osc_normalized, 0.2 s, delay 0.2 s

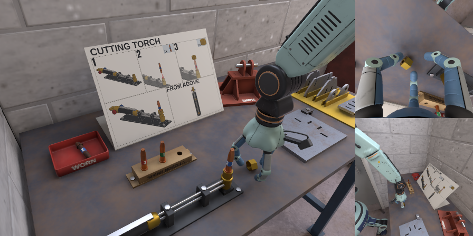R 341 76 32, 0 0 -100, -23 97 0, 52, tips 0 -34 147, 29 17 147, -29 17 146. Base. Camera -10 422 497, 77 -28 -58, -32 -95 2

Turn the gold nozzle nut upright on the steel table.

[0.040, 0.005, 0.013, 0.088, 0.002, -0.153, 0.27, 0.000, 0.000, 0.000, 0.000, 0.000, 0.000, 0.000, 0.000, 0.000, 0.000, 0.000, 0.000]
